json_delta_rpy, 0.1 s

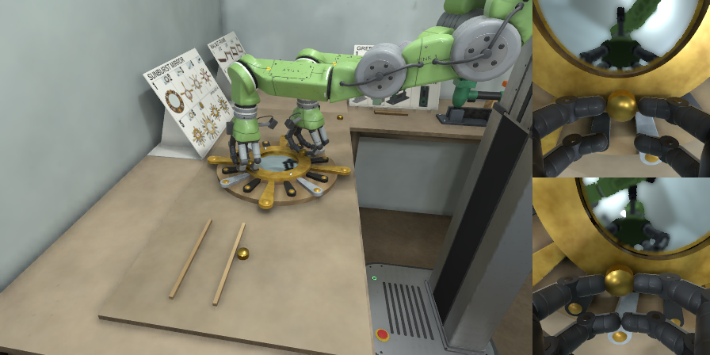R 454 -23 857, -4 -6 -100, 85 -53 0, 19, tips 19 -18 131, 18 16 131, -18 7 128, -18 -8 128. L 621 98 857, 6 4 -100, -51 86 0, 25, tips 19 21 130, 18 -21 131, -18 -20 131, -18 20 130. Base. Camera 420 865 1304, 15 -84 -52, -98 -17 0

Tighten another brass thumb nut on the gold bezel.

{"right": {"grip": 0.03, "index": {"index_x": 0.0, "index_y": 1.1, "index_z": 0.1}, "ring": {"ring_x": 0.0, "ring_y": -1.6, "ring_z": 0.6}}, "left": {"position": {"x": -3.6, "y": 1.9, "z": 0.1}, "rotation": {"roll": 0.0, "pitch": -0.2, "yaw": 12.2}}}
